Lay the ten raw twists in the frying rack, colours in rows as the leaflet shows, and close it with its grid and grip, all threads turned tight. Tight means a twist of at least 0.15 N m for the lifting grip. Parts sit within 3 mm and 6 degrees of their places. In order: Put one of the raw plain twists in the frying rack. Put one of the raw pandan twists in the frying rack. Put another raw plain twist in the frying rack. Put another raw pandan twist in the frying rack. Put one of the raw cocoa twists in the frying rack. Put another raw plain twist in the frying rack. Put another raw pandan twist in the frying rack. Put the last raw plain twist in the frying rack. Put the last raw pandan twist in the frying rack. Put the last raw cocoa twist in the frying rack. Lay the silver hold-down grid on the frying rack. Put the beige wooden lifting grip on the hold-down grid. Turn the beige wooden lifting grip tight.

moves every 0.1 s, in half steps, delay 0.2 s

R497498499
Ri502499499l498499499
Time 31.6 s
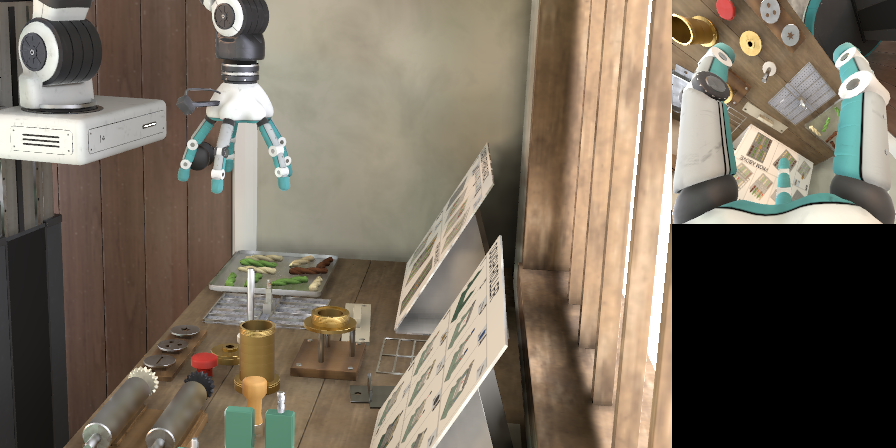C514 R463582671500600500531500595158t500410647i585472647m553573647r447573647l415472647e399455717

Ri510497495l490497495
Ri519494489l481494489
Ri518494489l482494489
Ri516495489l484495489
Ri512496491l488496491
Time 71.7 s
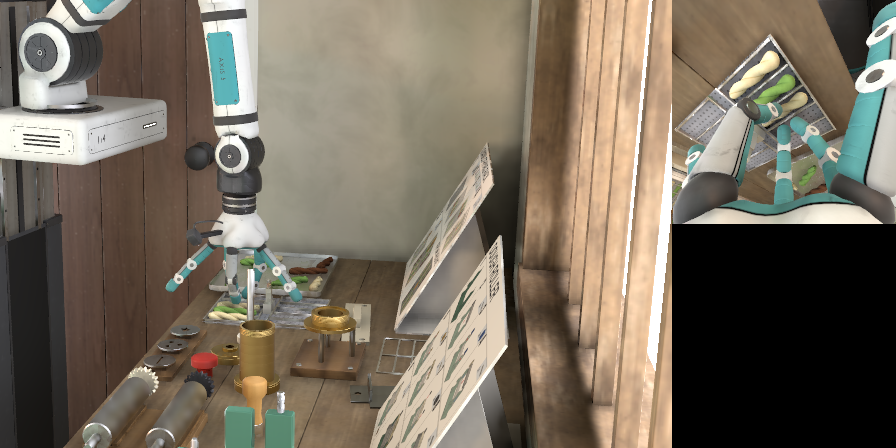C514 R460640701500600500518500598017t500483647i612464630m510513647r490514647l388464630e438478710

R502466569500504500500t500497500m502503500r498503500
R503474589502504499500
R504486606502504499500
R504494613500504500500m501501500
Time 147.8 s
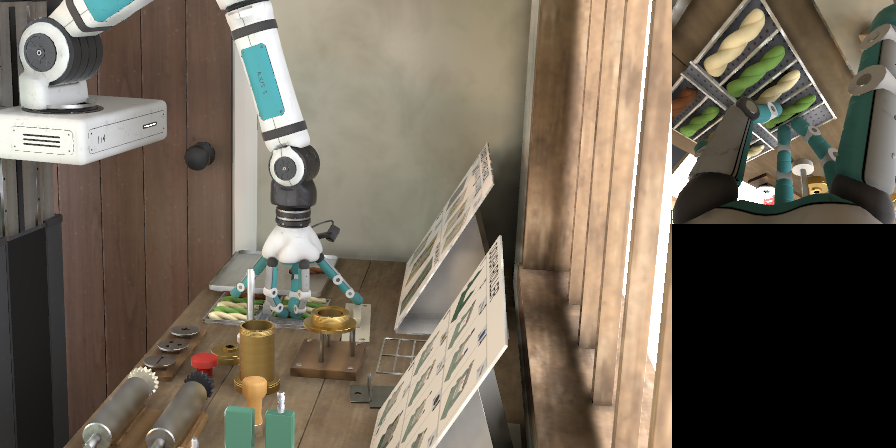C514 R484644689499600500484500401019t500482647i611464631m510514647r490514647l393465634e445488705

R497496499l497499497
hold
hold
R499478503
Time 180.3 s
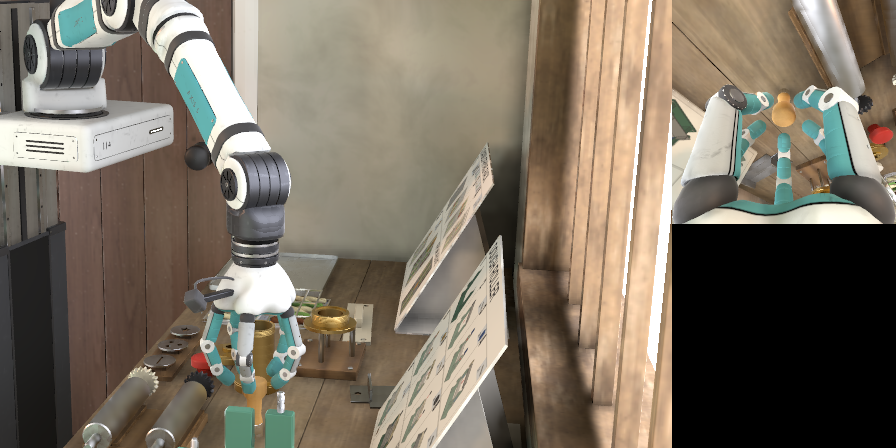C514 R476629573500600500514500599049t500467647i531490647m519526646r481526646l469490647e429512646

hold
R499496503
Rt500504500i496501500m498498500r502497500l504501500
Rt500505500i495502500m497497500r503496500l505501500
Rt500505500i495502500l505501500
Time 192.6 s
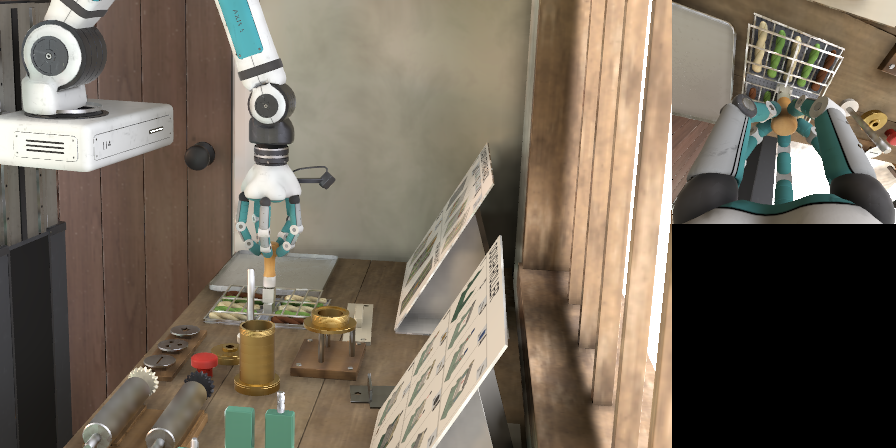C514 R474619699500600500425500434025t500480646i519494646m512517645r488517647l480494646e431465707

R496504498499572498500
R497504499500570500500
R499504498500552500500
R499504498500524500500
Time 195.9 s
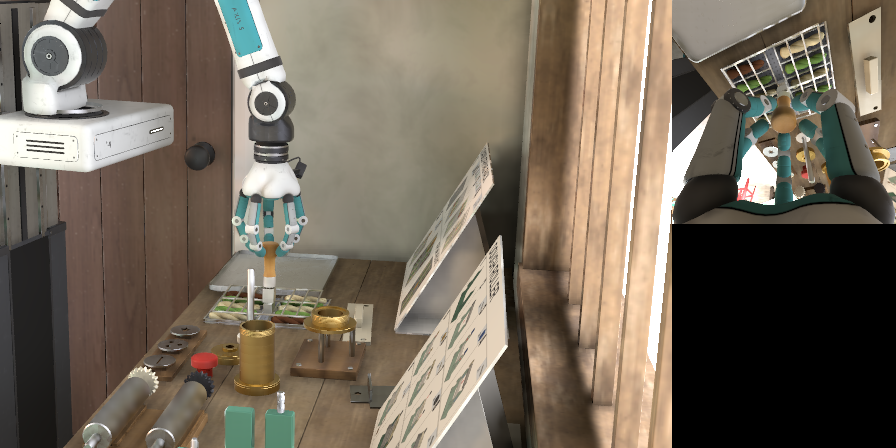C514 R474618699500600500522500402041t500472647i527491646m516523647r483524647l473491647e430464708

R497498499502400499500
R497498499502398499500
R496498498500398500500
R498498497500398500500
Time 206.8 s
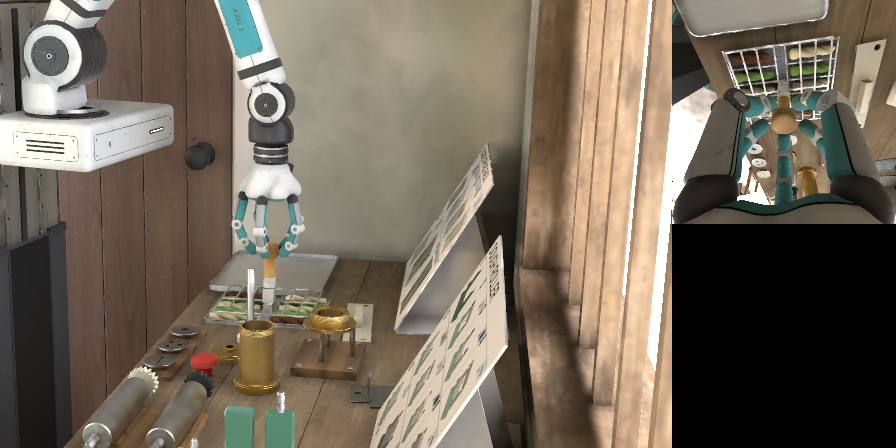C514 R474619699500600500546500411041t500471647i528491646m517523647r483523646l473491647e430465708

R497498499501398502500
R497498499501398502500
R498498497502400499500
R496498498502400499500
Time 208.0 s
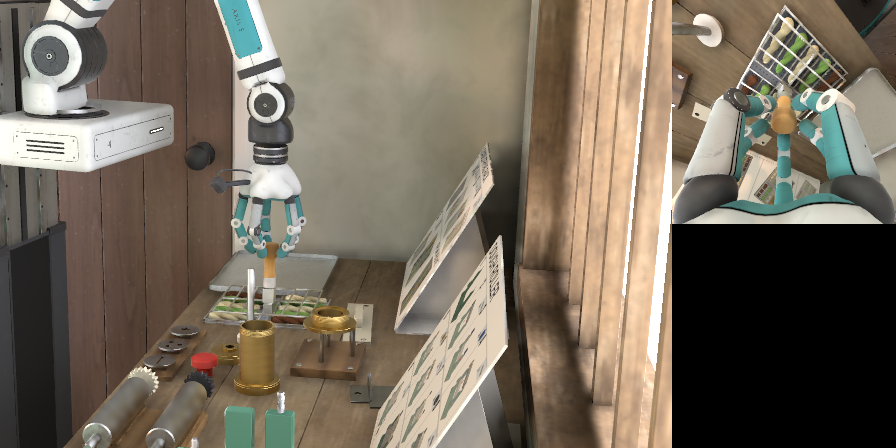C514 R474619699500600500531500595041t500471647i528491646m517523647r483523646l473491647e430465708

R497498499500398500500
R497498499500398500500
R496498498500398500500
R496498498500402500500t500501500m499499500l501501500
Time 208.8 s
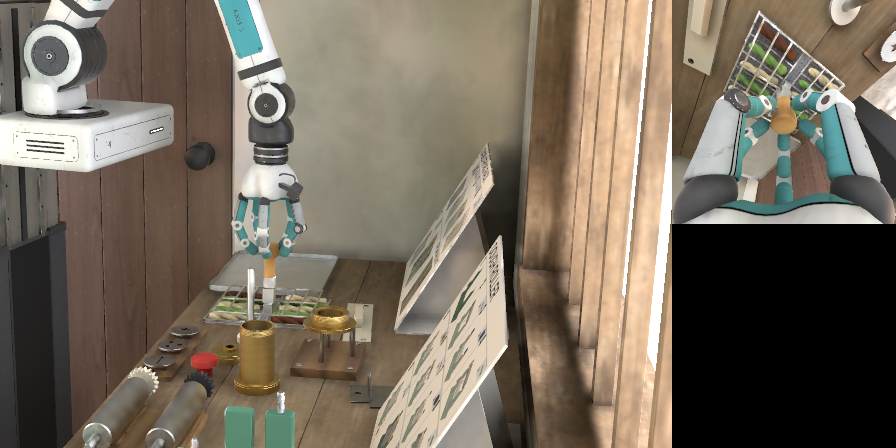C514 R474619699500600500409500542039t500473647i527491646m516522647r483523646l474492647e430465708

Rt500505500i496502500m497496500r503495500l506502500
Rt500501500i495501500m500499500r503496500l501500499
Rt500500499i495501500r501499499
Rt500505498i496501498m496495497r504495497l507502497
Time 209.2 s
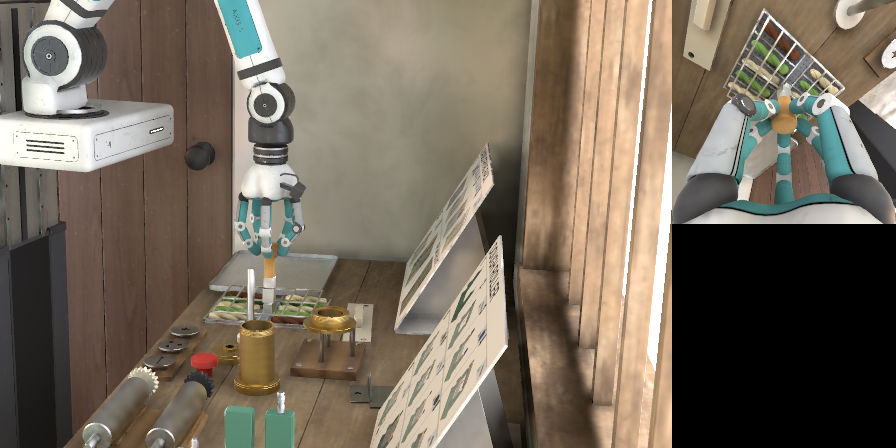C514 R474619699500600500408500540028t500478647i522493647m513518647r487518647l479493648e430465707

Rt500513494i487504492m490487492r509487492l517506492
Rt500516492i482506488m487482488r513482488l523508488
Ri482506489
Ri483506490
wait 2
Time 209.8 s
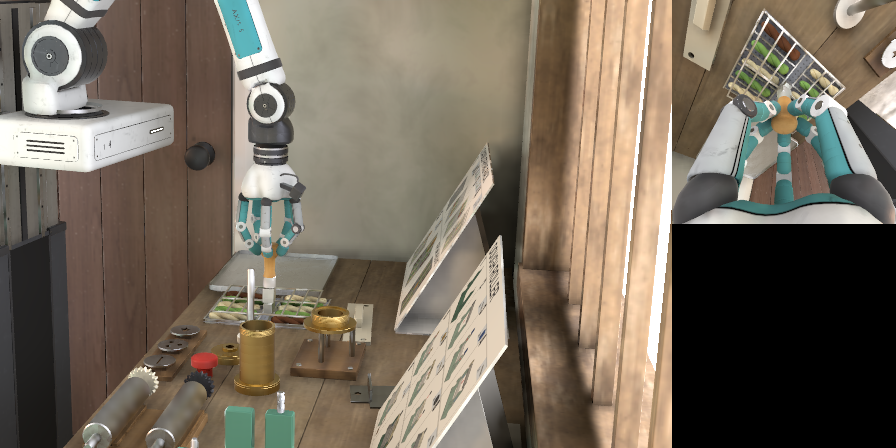C514 R474619699500600500408500540025t500480647i520494646m513517647r488517647l481494647e430465707

R497500499498512501500
R497502499498538501500
R496504498500560500500t500516491i480507488m485482487r513481487l523507486
R496504498500570500500t500519489i477508485m483479484r514478484l526508483
R496504498500572500500t500520489i476508484m483478483r515477483l528508482
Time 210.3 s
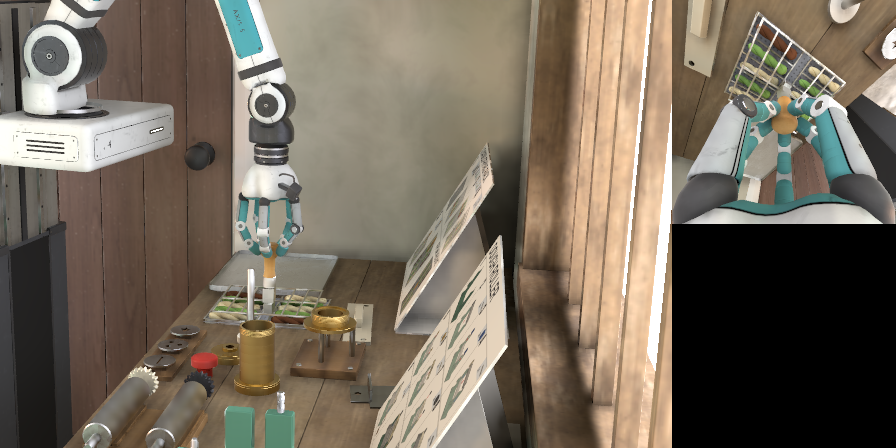C514 R474619699500600500415500552025t500480647i520494646m513517647r488517647l481494647e430465708

R496504498500572500500
R496504498500572500500l527508483
R496504498500572500500m483478483
R497504499500572500500
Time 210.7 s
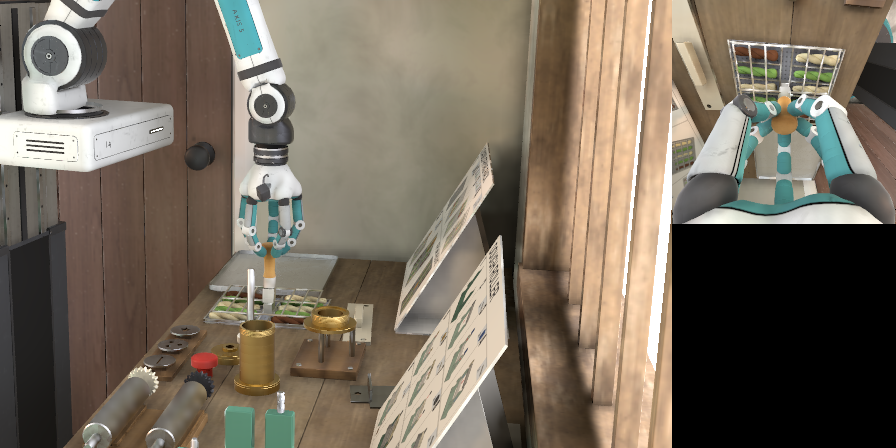C514 R474619699500600500453500588025t500480646i520494646m512517646r488517646l481494647e431465707

R497504499500570500500
R496504498500570500500
R496504498501572502500
R497504499501572502500
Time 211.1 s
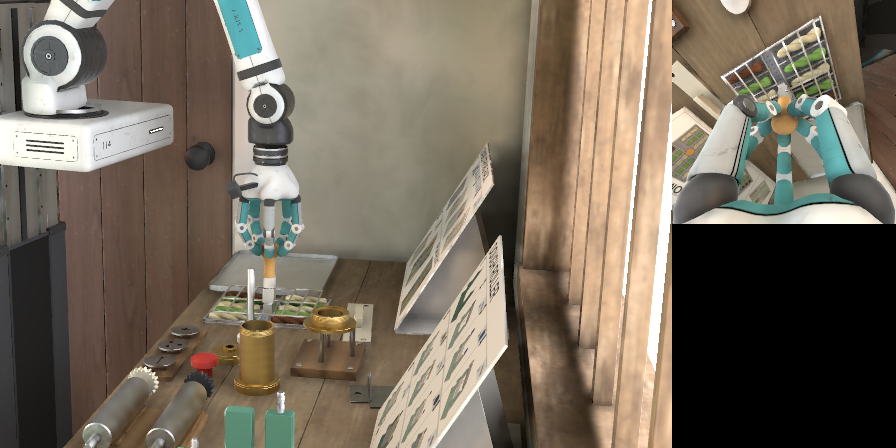C514 R474619699500600500505500600025t500480646i520494646m512517646r488517646l481494647e430465707

R497504499500572500500
R496504498500570500500
R497504499500570500500
R497504499500572500500
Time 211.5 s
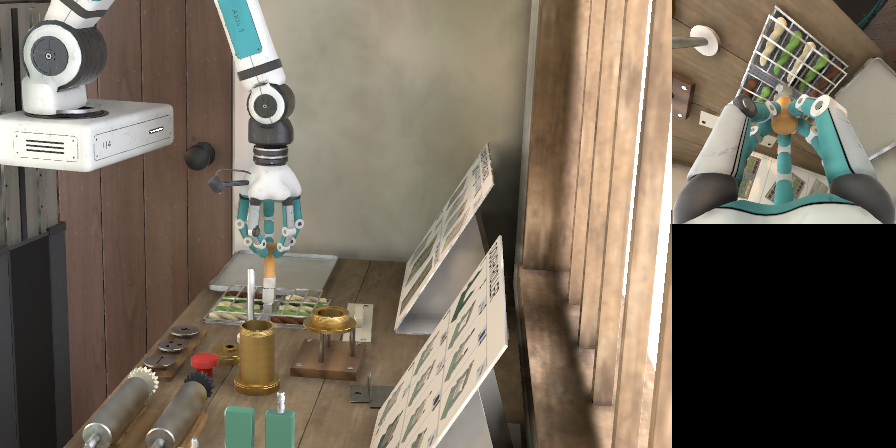C514 R474619699500600500556500583025t500480646i520494646m512517646r488517646l481494647e430465707

R496504498500572500500
R497504499501572502500
R497502499501572502500
R496504498500572500500
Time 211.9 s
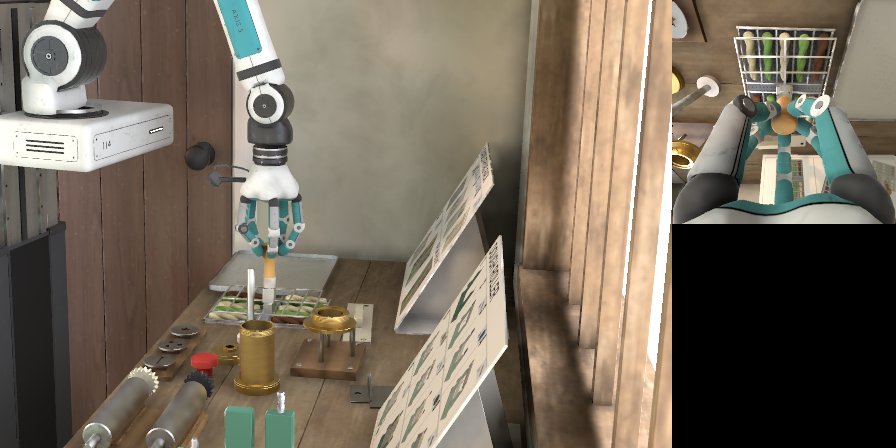C514 R474619699500600500591500542025t500480646i520494646m513517646r488517646l481494647e430465707

R496504498500570500500
R497504499500570500500
R497504499500572500500
R496504498502572499500
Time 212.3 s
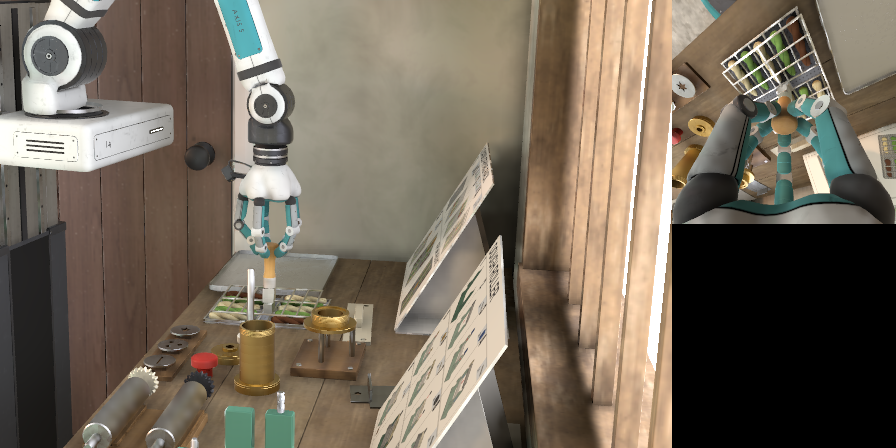C514 R474619699500600500599500490025t500480646i520494646m513517646r488517646l481494647e431465707

R496504498502570499500
R497504499500570500500i476509484m482478483r514476483l527507483
R497502499500572500500
R496504498500572500500
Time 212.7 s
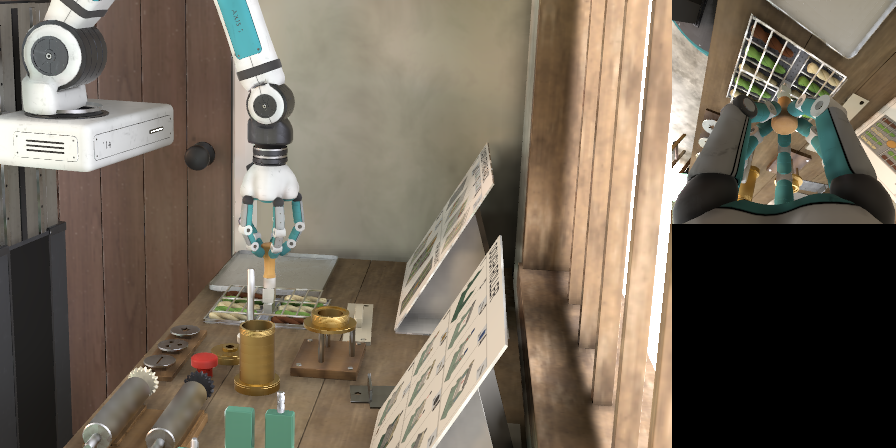C514 R474620699500600500580500440025t500480646i520494646m513517646r488517646l481494647e430465707

R496504498500572500500
R496504498500572500500
R496504498500570500500
R496504498500570500500
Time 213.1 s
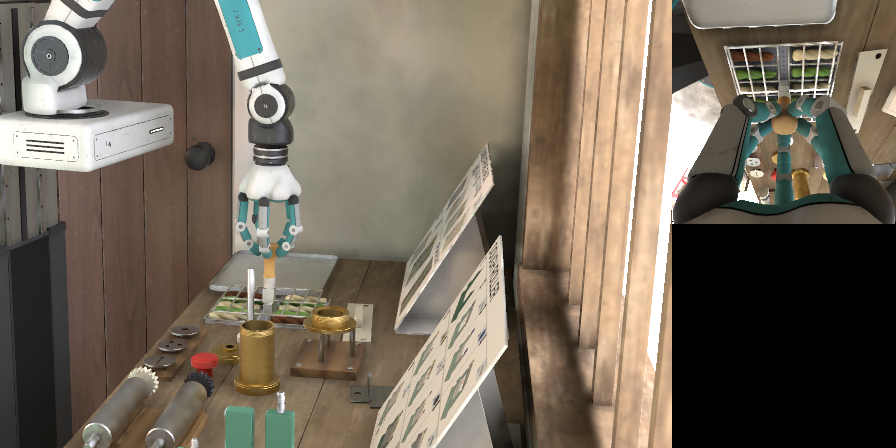C514 R474620699500600500538500407025t500480646i520494646m512517646r488517646l481494647e431465707

R496504498502572499500
R496504498500572500500
R496504498500572500500
R497504499499572498500
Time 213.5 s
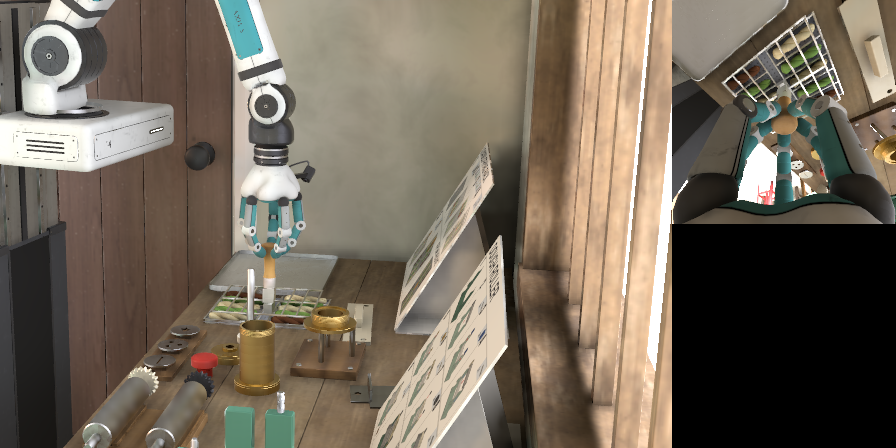C514 R474620699500600500485500401025t500480646i520494646m512517646r488517646l481494647e431465707

R497504499499572498500
R496504498500570500500
R496504498500570500500
R496504498500572500500i476508484r515477483l527509483
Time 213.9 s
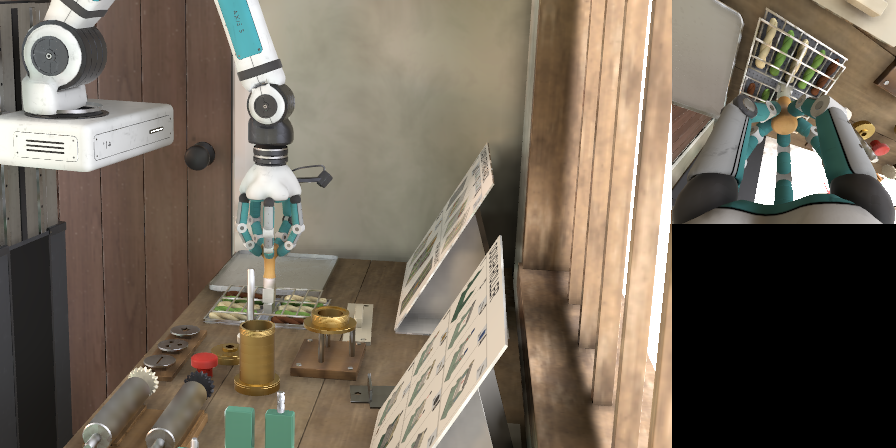C514 R474620699500600500436500423025t500480646i520494646m512517646r488516646l481494647e431465707

R496504498500572500500
R496504498500572500500
R497504499500568500500
R497504499500544500500
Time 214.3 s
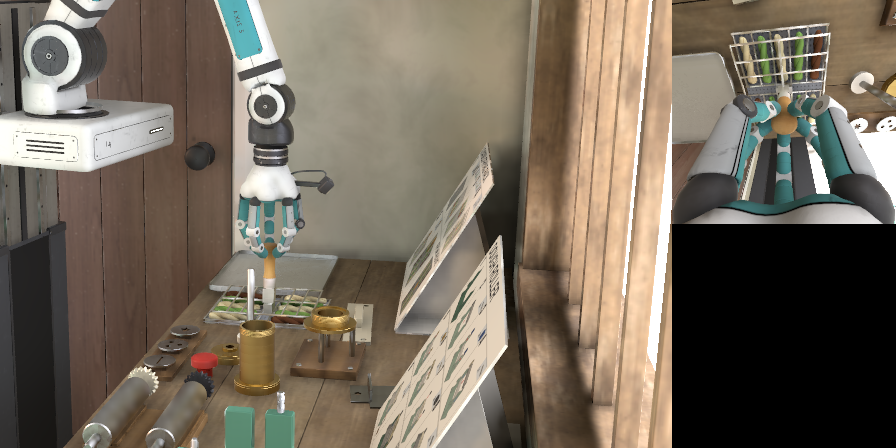C514 R474620699500600500406500467025t500480646i519494646m512517646r488516646l481494647e431465707

R496504498498518501500
hold
hold
R497498499
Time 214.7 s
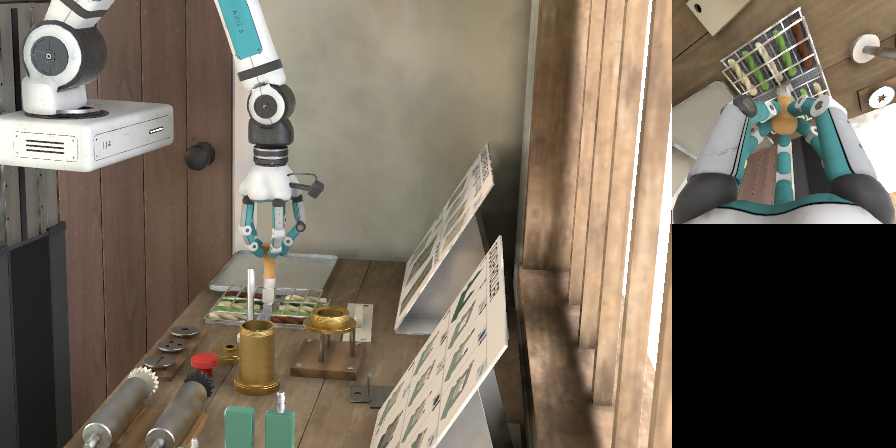C514 R474620699500600500400500500025t500480646i519494646m512517646r488516646l481494647e431465707

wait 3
Rt500518490i478507486m484480485r514479485l524508485
Rt500508496i490503495m492490495r507490495l512504495
Rt500499500i500500501m500500501r500500501l501500500
Ri501500500m500501500r499500500l499500500
Rm500500499r500500499
Rt500500499i500500499m500500499r500500499l500500499
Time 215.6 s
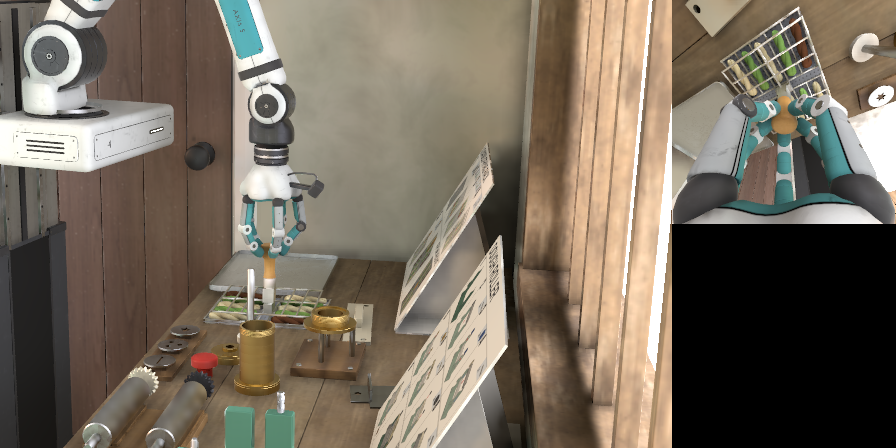C514 R474619699500600500400500500027t500479647i521494646m513518647r487517647l480493647e431465708

Rt500499499i501500499m501501499r499501499l499500499
Rt500494499i505498499m503504499r497504499l494498499
Rt500493500i508497500m504506499r496506499l492498499
Ri506498501m503504500r497504500l494498500
Rt500498501i502499501l498499501
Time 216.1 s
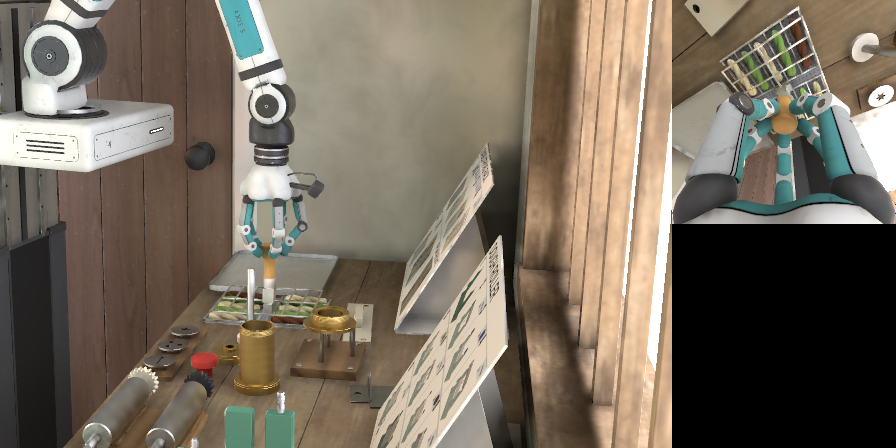C514 R474620699499600500400499500032t500476646i523493646m514519646r486519646l478493647e431465708

R498500497502470499500
R496500498500430500500t500501500l501500500
R496498498500410500500
R497496499500404500500
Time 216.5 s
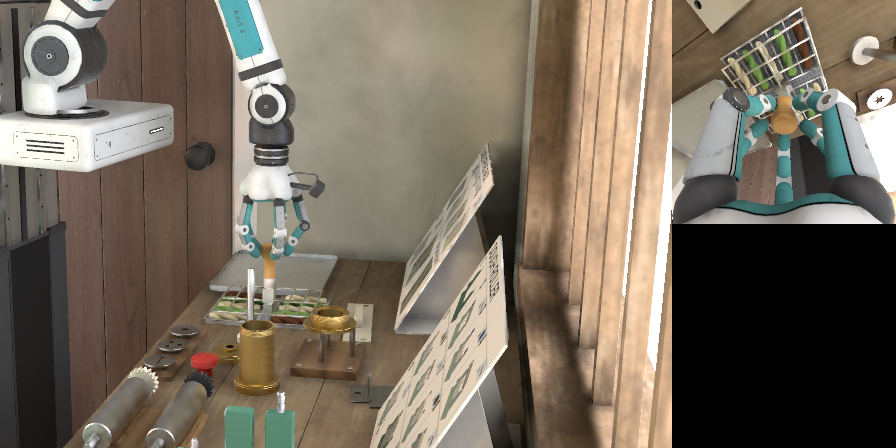C514 R474620699500600500400500491042t500471647i528491646m517523646r483523646l472491647e431465707

R497496499500404500500
R497496499500404500500
R496496498502402499500
R496498498502402499500
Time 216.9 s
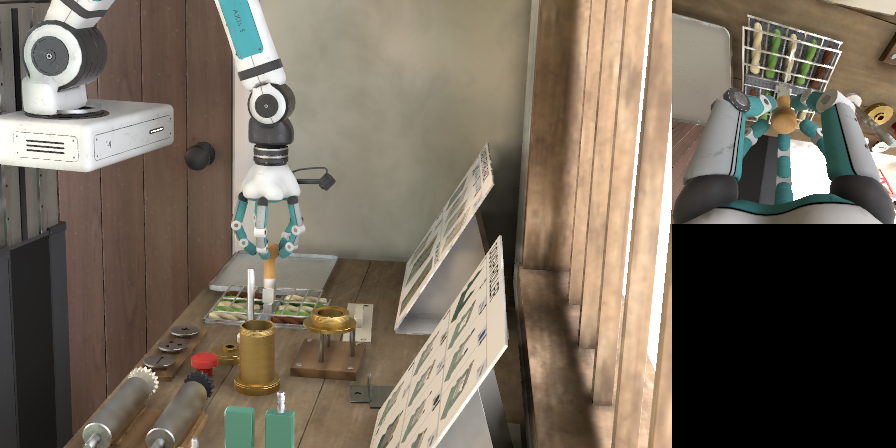C514 R474619699500600499431499428041t500472647i528491646m517523646r483523646l473491647e431465708

R497498499500404500500
R497498499500404500500
R499498498500402500500
R496498498500402500500
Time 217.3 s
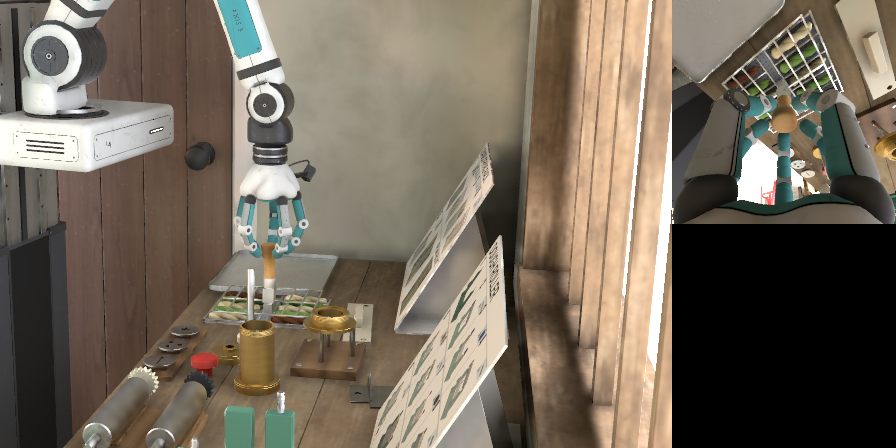C514 R474619699500600500498500400041t500472647i528491646m517523646r483523646l473491647e430465708

R497498499501404502500
R497498499501404502500
R497500499500404500500
R497500499500404500500
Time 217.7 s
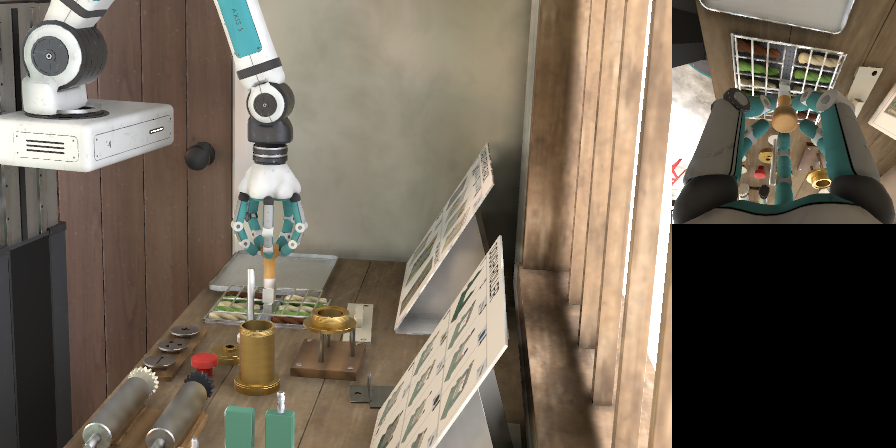C514 R474619699500600500567500425041t500472647i528491646m517523646r483523646l473491647e430465707

R497498499500402500500
R499498498500404500500l501500500
R499498498500432500500t500504500i496501500m498497500r502497500l504502500
R497498499500472500500t500505500i496502500l505502500
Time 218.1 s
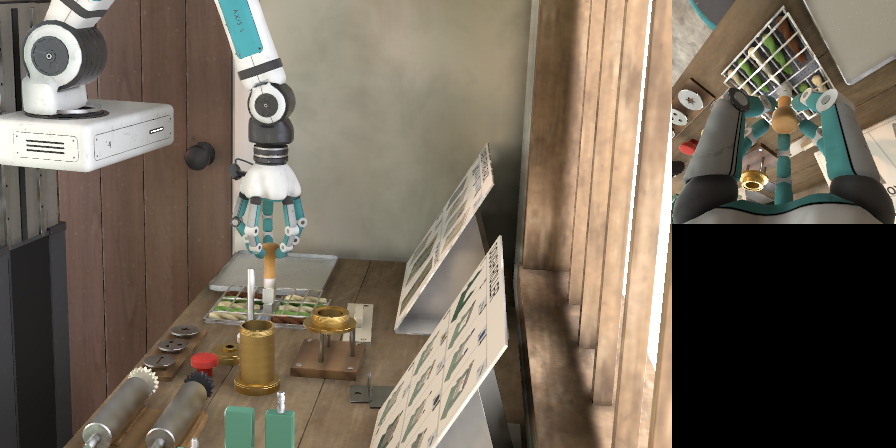C514 R474619699499600500600501490041t500472647i528491646m517523646r483523646l473491647e430465708

Rt500505500i495502500m497497500r503497500l505502500
Rt500505500i495502500m497496500r503497500l505502500
Rt500505500i495501500r503497500l505502500
Rt500505500i495502500m497496500r502496500l505502500
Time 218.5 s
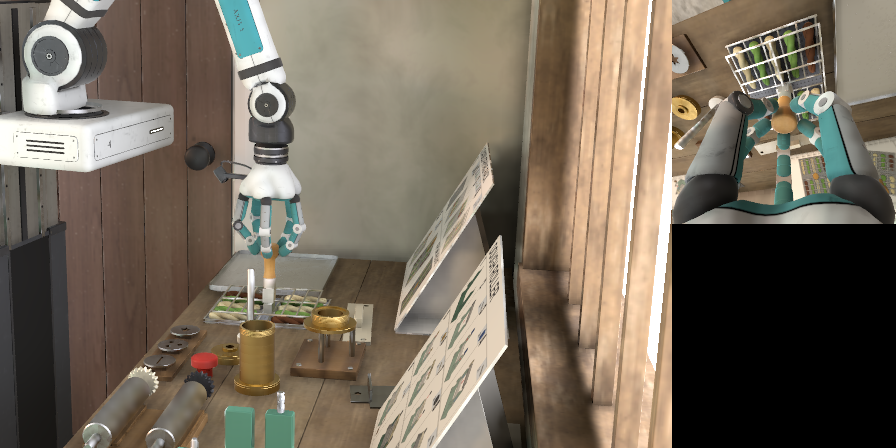C514 R474619699499600499598501521034t500476647i524492647m515521646r485521646l477493647e430465708

Rt500499500i499500500m500499500r502496500l500500499
Rt500506497i492503496m495493496r504494496l509503495
Rt500513492i482506489m489485490r510486490l519506489
Rt500520488i474509483m484479484r515479484l527508483
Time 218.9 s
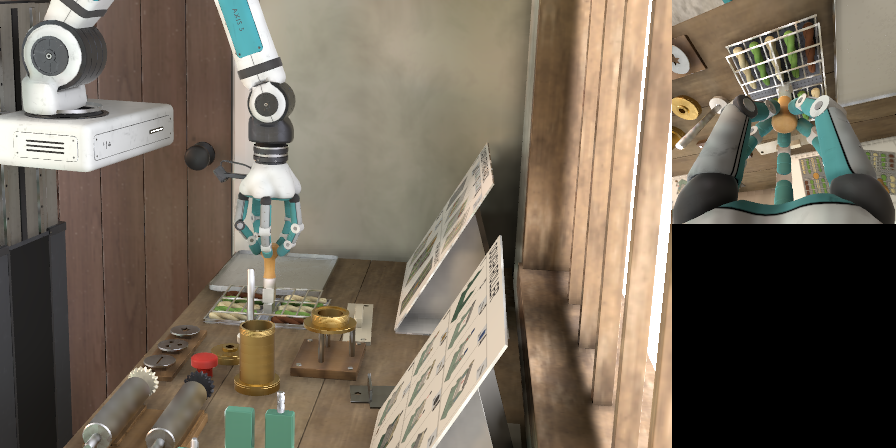C514 R474619699499600499598501521029t500478647i521493647m514519647r487518647l479494647e430465708

Rl527508483
Rt500515492i479506487m488483488r512483488l522506487
Rt500513494i482505490m490486491r510486491l519505490
hold
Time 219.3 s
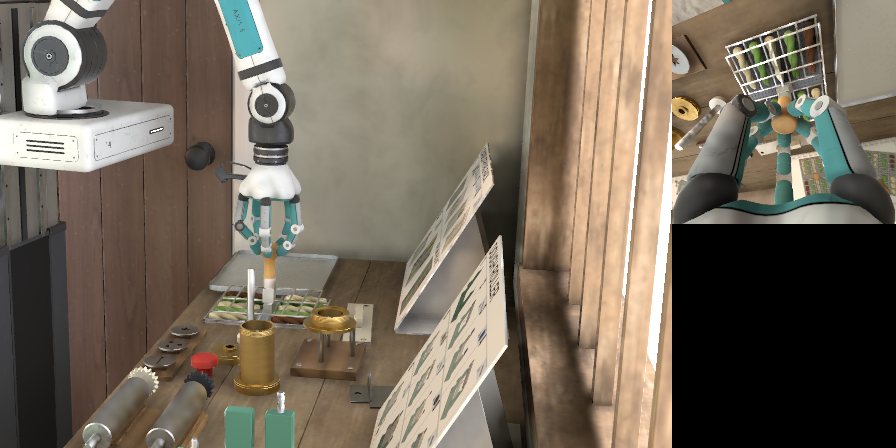C514 R474619699499600499598501521026t500480646i520494646m513517646r488517646l481494647e430465708

hold
R497500499502522499500t500513493l519506489
R497502499502550499500
R497504499500566500500t500515492i480506488m488484489r511484489l521506487
R497504499500570500500t500517491i477507486m486481487r513482487l524507486
R497504499500572500500t500518490i475508484m485479485r514480485l526507484
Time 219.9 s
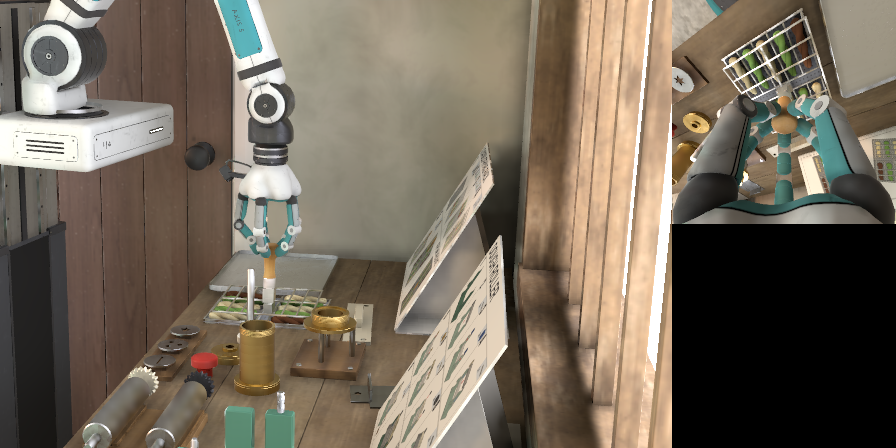C514 R474619699500600500600500496025t500480646i520494646m513517646r488517646l481494646e430465707

R497504499500572500500t500518489l526507483
R496504498499570498500
R496504498499570498500
R497504499500570500500
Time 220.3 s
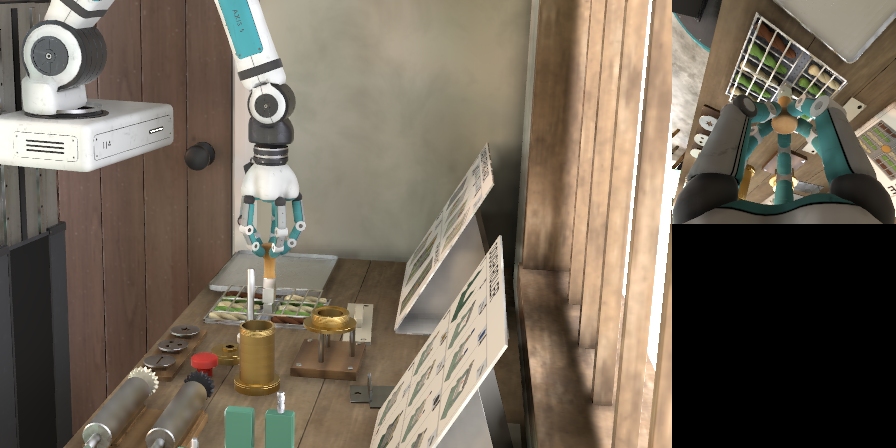C514 R474619699499600500583500445025t500481646i520494646m513517646r488517645l481494646e431465708

R497504499500572500500
R496504498500572500500
R496504498500570500500
R496504498500570500500
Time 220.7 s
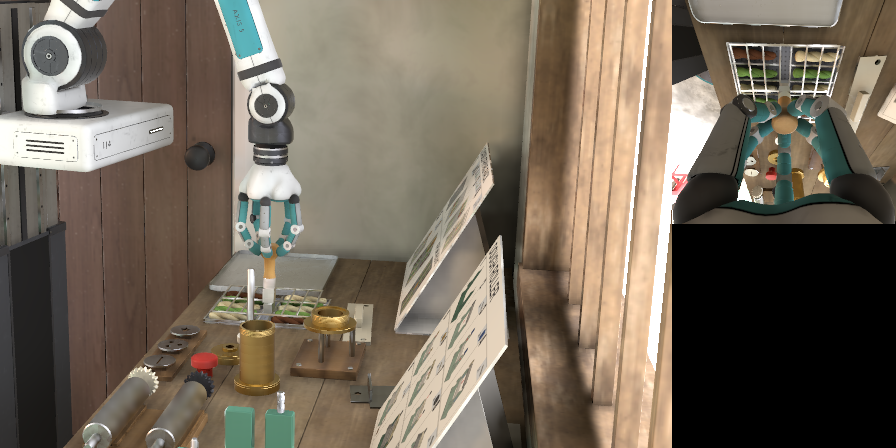C514 R474619699500600500543500410025t500481646i520494646m513517646r488517645l481494646e431465708

R496504498500572500500
R496504498500570500500
R496504498500564500500
R496504498500558500500
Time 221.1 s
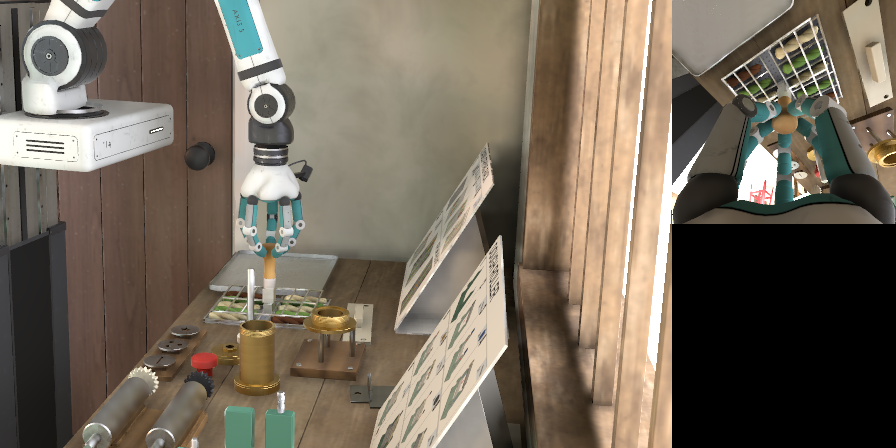C514 R474619699500600500491500400025t500480646i519493646m513517646r488517645l481494646e431465708

R496504498500556500500m483481485l526505485
R496504498500556500500
R496504498500552500500
R496504498498544501500i476512484m481482485r510478486l527502485
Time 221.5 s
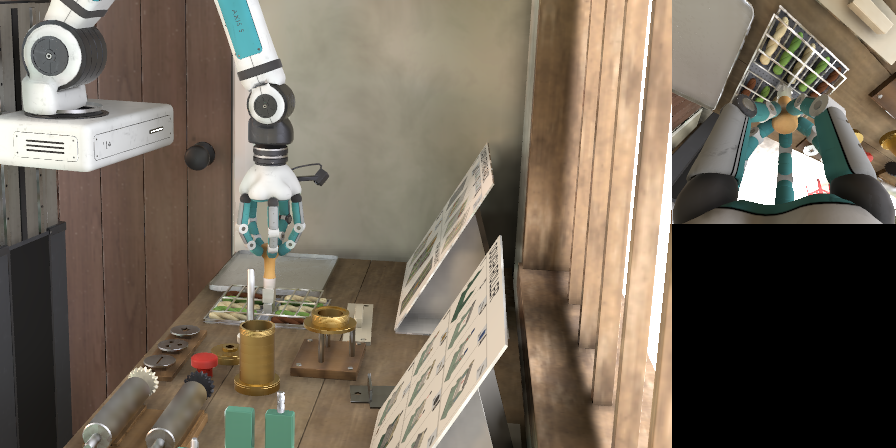C514 R474619699500600500449500414025t500480646i519492646m514516646r490518645l481496646e431465707

R496504498498526501500i477514484m479484485r508477486l527499485
R496504498500510500500i478516484r507476486l527498485
Ri478517484m477485485r506476486l527496485
hold
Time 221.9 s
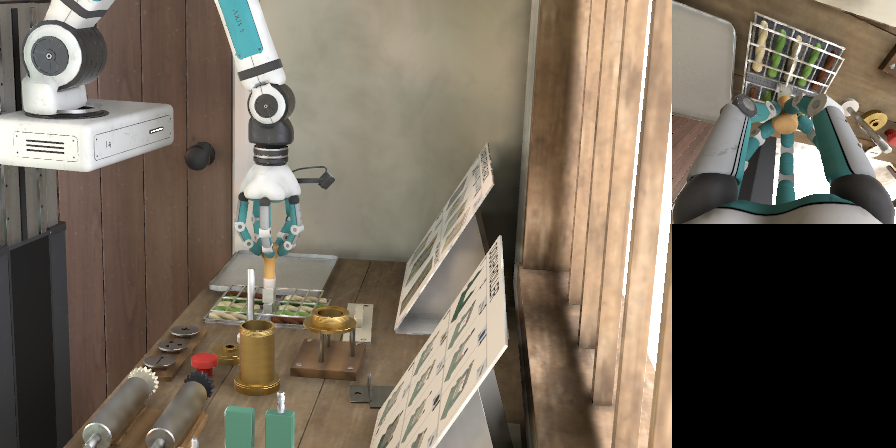C514 R474620699500600500430500429025t500480646i518489646m516514646r492519645l481498646e431465708

R496504498500500500500i478518484m477485484r506475486l528495484
R496504498500494500500
R496504498500488500500t500513493i483512489m484488489r506482490l521498489
Rt500504499i495504498m495496498r502495498l506501498
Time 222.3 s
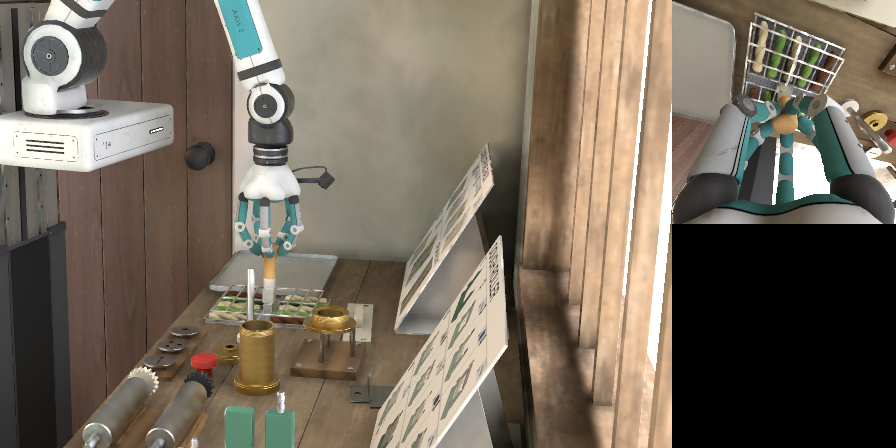C514 R474620699500600500430500428025t500480646i518490646m515515646r491519645l481496646e431465708

Rt500499500i500499500m501500500r501501500l500502500
Ri501499500m501500500r501501500l500502500
Rt500499499r500500499l500501499
Ri501500499m500501499r500500499l500501499
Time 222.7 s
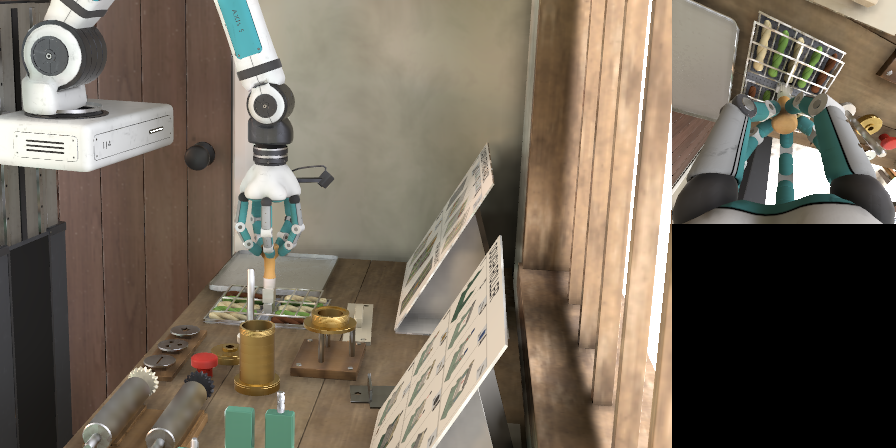C514 R474619699500600500434500425028t500479647i519489646m516516646r490520646l479495647e430465708

Rt500497500i503500500m502503500r498502500l498500499
Rt500492500i508500500m503507500r494506500l492497499
Rt500491501i508501501m502508501r492506501l491495500
Rt500495500i506501500m500505500r494503501l494496500
